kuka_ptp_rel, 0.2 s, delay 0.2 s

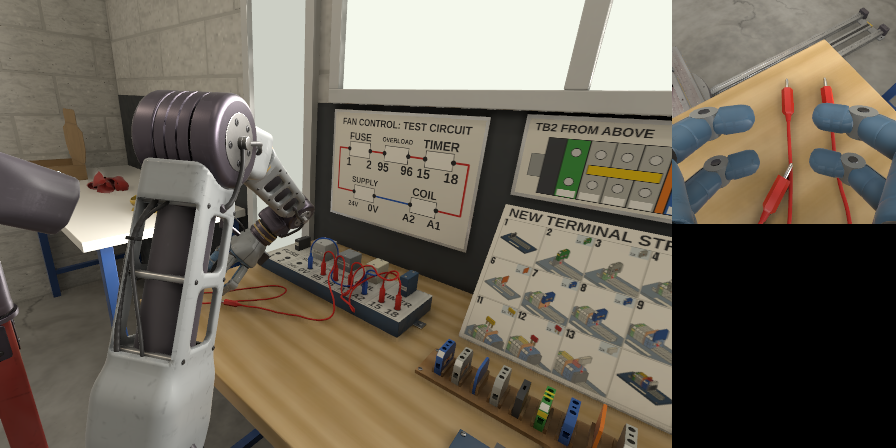R joints -30 17 106 41 86 -43, 585 345 863, -63 39 -67, 52 85 1, 37, tips 19 -27 131, 18 27 131, -18 26 131, -18 -26 131. Torso joints 128. Base. Camera 247 -312 1246, 72 62 -32, 66 -75 5

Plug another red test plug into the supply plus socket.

PTP_REL {A1 -1.55, A2 0.11, A3 1.95, A4 0.92, A5 -2.38, A6 -0.41}
GRIP(27.5)
SET_thumb({thumb_x 0.0, thumb_y 3.4, thumb_z 0.0})
SET_index({index_x 0.0, index_y -2.4, index_z 0.0})
SET_middle({middle_x 0.0, middle_y -2.6, middle_z 0.0})
SET_ring({ring_x 0.0, ring_y 3.8, ring_z 0.0})
